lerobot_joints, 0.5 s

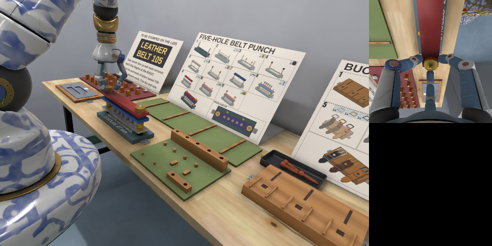R joints 1 37 55 104 -35 58 -81, 403 288 117, -1 0 -100, -86 51 1, 37, tips 0 -27 147, 23 13 146, -23 13 147. Torso joints 496. Base. Camera 29 -448 386, 66 61 -44, 72 -69 10
{"j1.pos": 1.2, "j2.pos": 36.6, "j3.pos": 55.2, "j4.pos": 104.4, "j5.pos": -34.7, "j6.pos": 58.1, "j7.pos": -81.4, "grip.pos": 26, "thumb_x.pos": 0.0, "thumb_y.pos": -26.6, "thumb_z.pos": 146.7, "index_x.pos": 23.1, "index_y.pos": 13.4, "index_z.pos": 146.4, "middle_x.pos": -23.4, "middle_y.pos": 12.8, "middle_z.pos": 146.8, "t1.pos": 495.9, "forward.pos": 0.0, "left.pos": 0.0, "turn_left.pos": 0.0}

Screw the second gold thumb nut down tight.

{"j1.pos": 8.6, "j2.pos": 46.1, "j3.pos": 69.4, "j4.pos": 104.5, "j5.pos": -47.6, "j6.pos": 65.2, "j7.pos": -139.1, "grip.pos": 20, "thumb_x.pos": 0.0, "thumb_y.pos": -21.4, "thumb_z.pos": 146.7, "index_x.pos": 19.1, "index_y.pos": 11.4, "index_z.pos": 146.4, "middle_x.pos": -18.4, "middle_y.pos": 10.9, "middle_z.pos": 146.8, "t1.pos": 497.0, "forward.pos": 0.1, "left.pos": -0.1, "turn_left.pos": 0.0}
